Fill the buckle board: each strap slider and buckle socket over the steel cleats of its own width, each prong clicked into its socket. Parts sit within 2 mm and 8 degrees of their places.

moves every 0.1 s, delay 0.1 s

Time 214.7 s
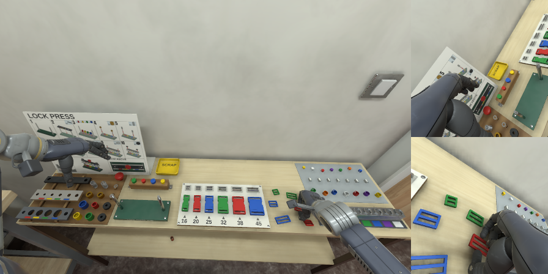C545 R591671322500600500531500595012t517528607i517566607m506543574r490540566l479539560e607610222 L412609327500600500446500416096t515512623i521394624m504394625r487393622l472396602e392612253

Rt500498500i500498500
Rt500499499i500499499m500500499r500500499l500500499
Rt500502498i500498498m500500497r500500497l500500497
Ri500498499
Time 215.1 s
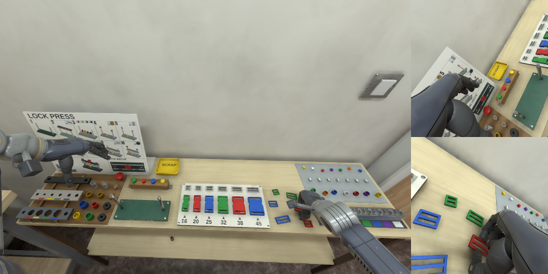C545 R591671322500600500531500595012t517527607i518564608m506543574r490540566l479539560e607610222 L412609327500600500446500416096t515512623i521394624m504394625r487393622l472396602e392612253

R500496499t500504499i500497499m500500497r500500497l501500497
R500493499m500500497r500500497l501501498
R500491500i501496499m500500497l501501498
R498490500t501503499m500500497r500500497l500500498
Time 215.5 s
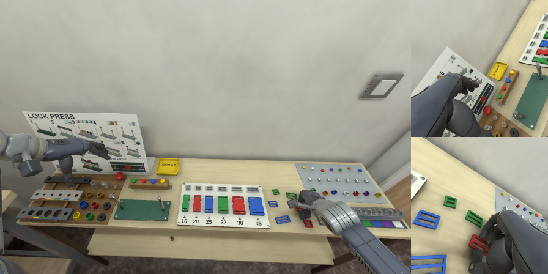C545 R591670322500600500531500595010t517529606i518564607m506543570r490540562l479540556e607609222 L412609327500600500446500416096t515512623i521394624m504394625r487393622l472396602e392612253

R492486502m500500497r500501497l500500498
R483482505499498501500
R472481508499496501500m500500497l500501498
R464483511498495500500e502503528
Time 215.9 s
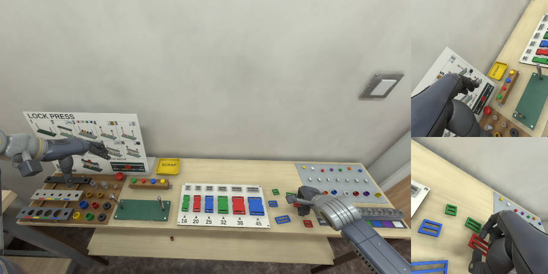C545 R587664324500600499529501596010t518529606i518564608m506544567r490541559l478540553e608609225 L412609327500600500446500416096t515512623i521394624m504394625r487393622l472396602e392612253

R458487513498494500500m500501498r500501499e499506535
R456492514498494501500e495508538
R455496514498494501500e491509539
R454498514498494500500e487508540
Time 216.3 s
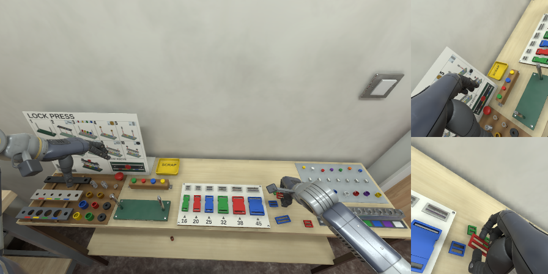C545 R567658330499600496520504598010t518529606i518564608m506544564r490542558l478541552e606612243 L412609327500600500446500416096t515512623i521394624m504394625r487393622l472396602e392612253

R454500514498494500500e485506540
R455500514498494500500e484504540
R455502513498494500500e482503539
R456504513498494501500e480501536
